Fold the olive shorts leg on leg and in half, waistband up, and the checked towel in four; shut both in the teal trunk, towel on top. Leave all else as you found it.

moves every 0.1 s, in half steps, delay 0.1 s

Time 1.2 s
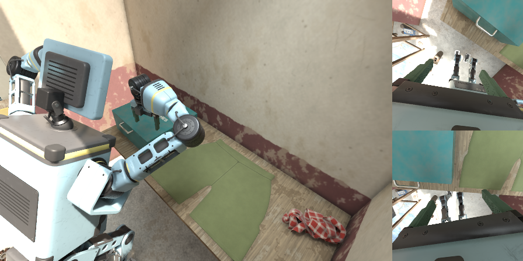C542 R443664441500600500588500452110e495622385 L363644461501600500588500453110e294616484

hold
R505500499501504498500
R512498495501512498500
R519496491502520497500
R524496491501524494500
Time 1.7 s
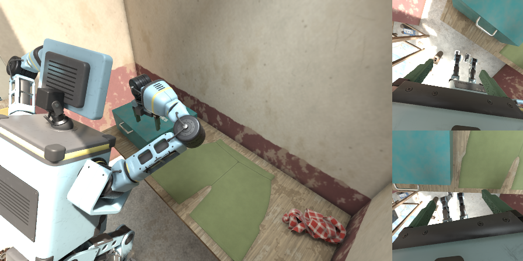C542 R445664440501600500585499447110e495622384 L363644461501600500588500453110e294616484

R527494490501526494500
R528494489501530494500
R531494486503532495500
R534494485504534493500e505494473
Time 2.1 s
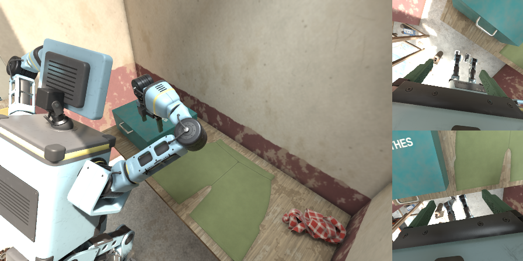C542 R451662438506600501571496430110e496622380 L363644461501600500588499453110e294616484

R534494485502534492500e502490473
R534494485502536492500
R537492485502538492500
R538492483502538492500
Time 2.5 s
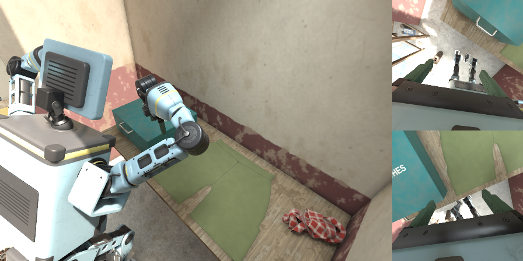C542 R459661435512599501550495413110e498621374 L363644461501600500588499453110e294616484

R538492483503538490500
R538494483503538490500
R538494483502536492500e501496479
R537492485502536492500e501494479
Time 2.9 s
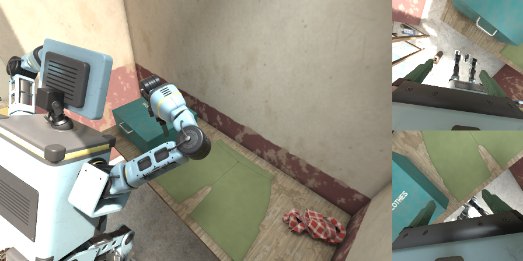C542 R467659431518598499523495403110e499621369 L363644461501600500588499453110e294616484

R535492484502536492500e501498482
R532494484502536492500e501498482
R532494484502534492500
R531492486502532492500
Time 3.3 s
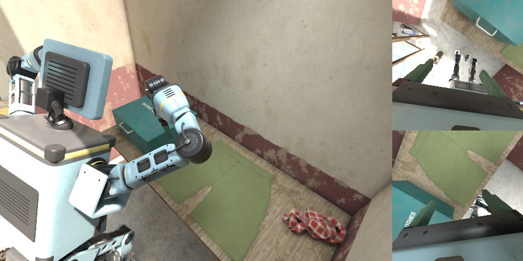C542 R474658428523597496498496400110e499620365 L363644461501600500588500453110e294616484

R529496487501528494500
R526496487501526494500
R522496490503524495500
R519496491503520495500
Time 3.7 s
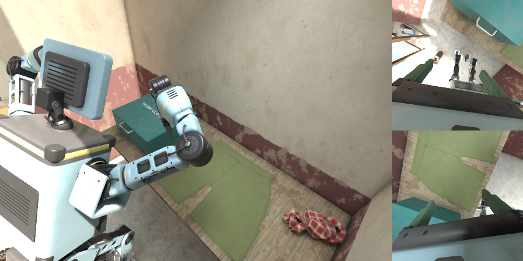C542 R481657425526596491474499404110e500621362 L363644461501600500588500453110e294616484

R514496492502514497500
R506498497
hold
hold
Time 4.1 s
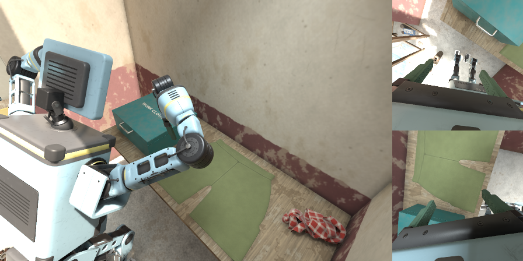C542 R484656424527596490465501406110e500621361 L363644461501600500588500453110e294616484

R494504506497492501500 L504504509500498500500
R488506509496484502500 L506510517502494501500
R486506512498480503500 L507512523503492499500
R483508513498478503500 L511512525503492499500
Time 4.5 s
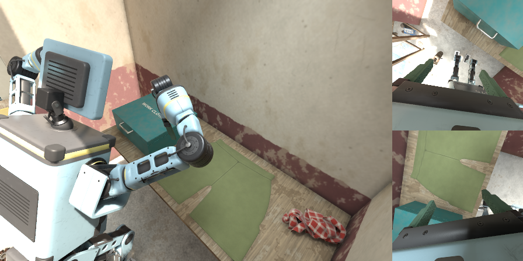C542 R482657425527596491473499404110e500621362 L363646464500600501590500456110e294616485

R483510513498476503500e497496510 L513514526503492499500
R482510515498474503500 L513516529503492499500
R479510516498472503500 L512516530503492499500
R478512517496470502500 L513516533503490499500
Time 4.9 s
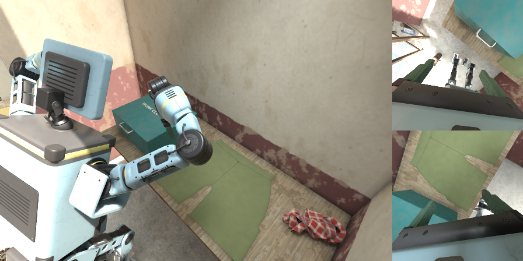C542 R479659428526596494489497401110e499621364 L366648469501600502592500461110e295618486

R478512517496468502500 L514518536503490499500
R477512519495468504500 L515518537503490499500
R475512518497466505500 L515520537503488499500
R474514520497466505500e498500515 L515520537503488499500
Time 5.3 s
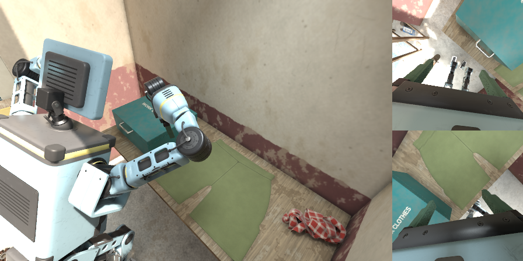C542 R473662432525597497516493401110e499621368 L369653478501600504595501469110e296621488

R474514520495464504500e496498519 L516520540503488499500
R473514521495464504500e498502520 L516520540504488500500
R472514520496462507500e498504520 L518522541504488500500e510504503
R472514520496462507500 L517522542503488499500
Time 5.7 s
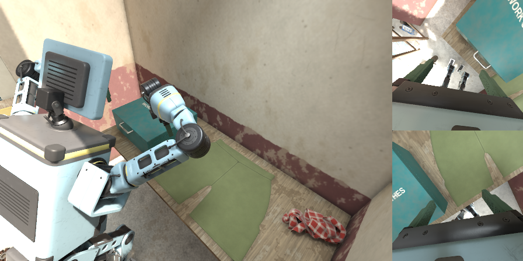C542 R467665437521598501543491410110e498622372 L372657487500600507598502478110e298623490

R472514520497462505500 L517520542503486499500
R471516522495462504500 L517522542504486500500
R472514520495462504500 L517522542505488499500
R472514520497462505500 L518522543504488498500
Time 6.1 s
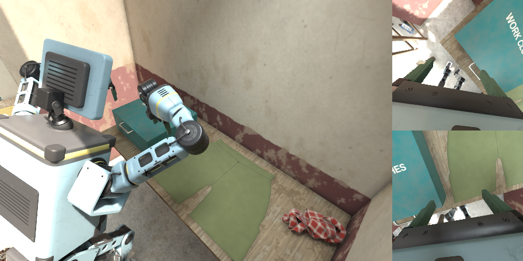C542 R461668441517599503567490426110e498623378 L376662496499600509599502488110e301624491

R472514520497462505500 L518522543503486499500
R472514520494462506500e495504525 L517522542504486500500
R473514519494462506500e493502524 L515522541504488500500
R473514519497462505500 L516520540503488499500
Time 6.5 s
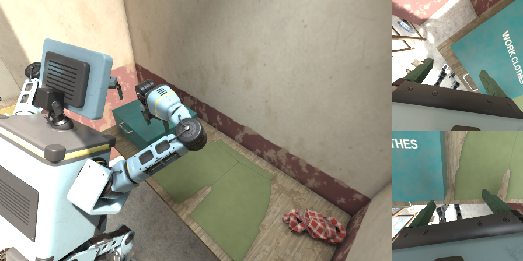C542 R454671445512599503586492450110e497625383 L379667506498599511600502498110e305627492

R474514520497464505500 L516520540503488499500
R474514520497466505500 L516520540504488500500e518502501
R474512517497466505500 L515520537504490500500
R476512516495468504500 L515518534504490498500
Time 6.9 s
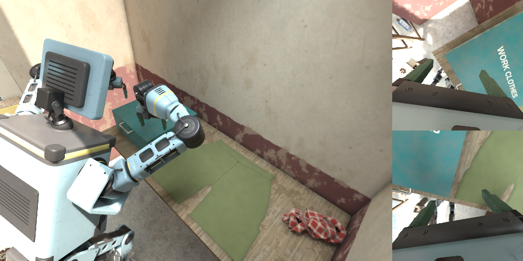C542 R448674449507600503597494475110e495627389 L383671515497599513600502508110e309628493

R476512516496468502500 L515516534504490498500
R477512515498470503500 L514518536503490499500
R480510514498472503500e492504518 L514516531503490499500
R480510514497474505500e492504518 L511514528503490499500
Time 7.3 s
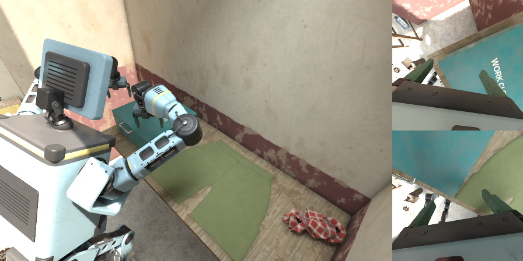C542 R443677453504600502600496499110e493629395 L386675523497599515599501515110e314631494

R481508512498476503500 L510514527503492499500
R484508511498478503500 L511514525503492499500
R485508510498480503500 L510512522502494501500
R486508508499482502500 L507510520502494501500
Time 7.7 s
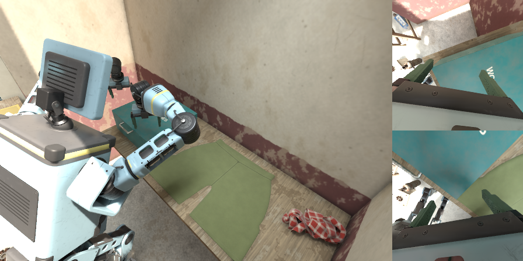C542 R439679455501600500599499517110e492631399 L388678528496599516598500522110e318632495

R492504505500488500500 L505506512
hold
hold
R500500500
hold
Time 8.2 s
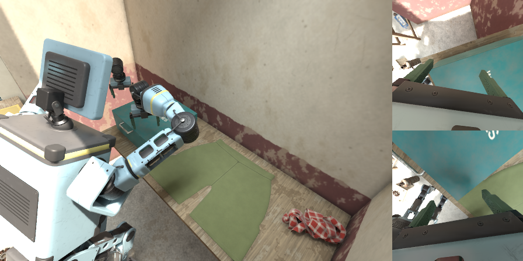C542 R438679456500600500597500524110e491632401 L389679530495599517597500524110e320633495

B502498495
B505495487
B508491477
B511488468
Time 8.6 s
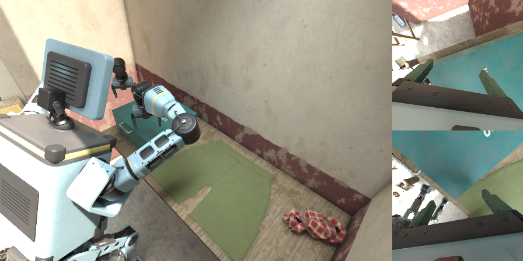C542 R440679455500600500597500523110e492632399 L392679530496599517598500522110e323633496

B514485459
B517481451
B519478444
B521476437
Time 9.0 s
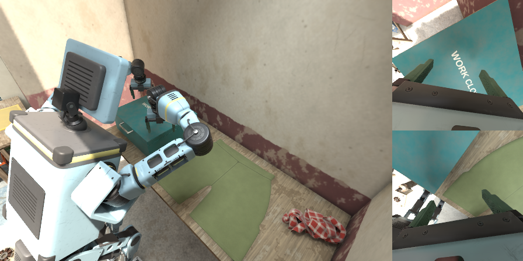C542 R458679447500600500599500511110e503632385 L420679527498599517599500510110e347633502

B522474431
B524471427
B525470423
R503500499499500502500 B526469422
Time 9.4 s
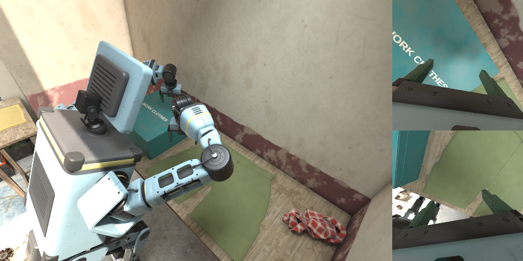C542 R491679425500600500599500487110e518632358 L472679512502599517599500487110e389633504

B526469421
R498500499 B526469420
B526469421
B525470423
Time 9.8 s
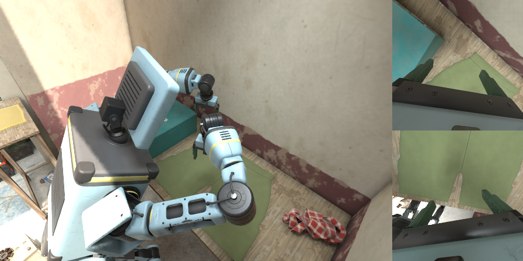C542 R518679395499600499593500463110e528632323 L521679483506599516593501463110e439633496

B524472427
B523473430
B521475436
B519478443
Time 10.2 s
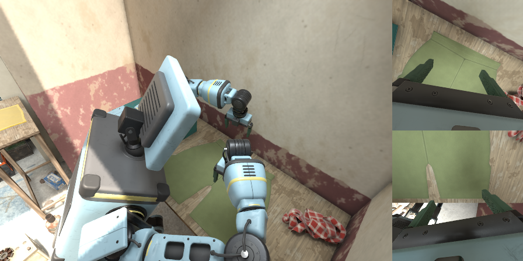C542 R534679366499600500584500446110e530632289 L555679452509599515584501445110e482633478

B517481451
B514484458
B511488466
B508491475
